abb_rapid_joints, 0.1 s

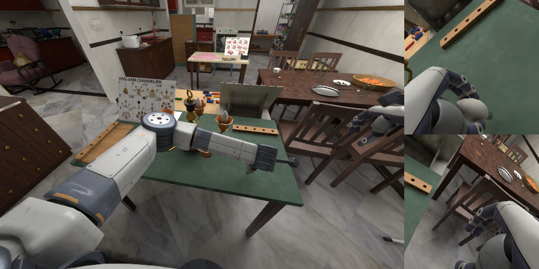R joints 107 81 -89 110 72 -73 42, 538 -423 1077, 8 -1 -100, 98 -18 9, 46, tips 15 16 125, 24 77 126, 6 78 125, -10 40 66, -21 39 59. L joints 83 -2 -100 90 45 -83 99, 517 -134 854, 0 -1 -100, -100 -1 0, 28, tips 15 -25 124, 23 -69 125, 6 -68 125, -10 -40 59, -21 -40 54. Torso joints 654. Base. Head 11 42. Camera 132 15 1372, 73 13 -67, 18 -98 0
T_ROB_R: MoveAbsJ [106.7,80.7,-89.2,110.3,71.5,-73.0,41.5], vmax, fine, tool0;
T_ROB_R: g_MoveTo 46.2;
T_ROB_R: Set_thumb [15.4,15.9,124.6];
T_ROB_R: Set_index [23.9,76.7,125.8];
T_ROB_R: Set_middle [6.4,77.6,125.2];
T_ROB_R: Set_ring [-10.1,40.3,65.7];
T_ROB_R: Set_little [-21.2,39.5,59.2];
T_ROB_L: MoveAbsJ [82.7,-1.5,-100.4,89.7,45.4,-83.5,98.8], vmax, fine, tool0;
T_ROB_L: g_MoveTo 28.2;
T_ROB_L: Set_thumb [15.0,-25.3,123.9];
T_ROB_L: Set_index [23.5,-68.7,124.8];
T_ROB_L: Set_middle [6.2,-68.3,124.7];
T_ROB_L: Set_ring [-9.6,-39.7,59.1];
T_ROB_L: Set_little [-21.2,-39.7,53.9];
Set_torso [653.9];
Set_base [0.0,0.0,0.0];
Set_head [10.5,42.4];

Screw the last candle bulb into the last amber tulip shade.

T_ROB_R: g_MoveTo 46.4;
T_ROB_R: Set_thumb [15.4,15.4,124.6];
T_ROB_R: Set_middle [6.4,78.1,125.2];
T_ROB_R: Set_ring [-10.1,40.2,65.7];
T_ROB_R: Set_little [-20.8,39.5,59.1];
T_ROB_L: MoveAbsJ [83.9,-1.3,-98.9,90.5,46.7,-84.8,98.0], vmax, fine, tool0;
T_ROB_L: g_MoveTo 13.5;
T_ROB_L: Set_thumb [16.0,-38.1,120.8];
T_ROB_L: Set_index [22.5,-61.4,123.1];
T_ROB_L: Set_middle [6.1,-62.1,122.9];
T_ROB_L: Set_ring [-9.6,-40.8,57.5];
T_ROB_L: Set_little [-21.1,-40.7,52.2];
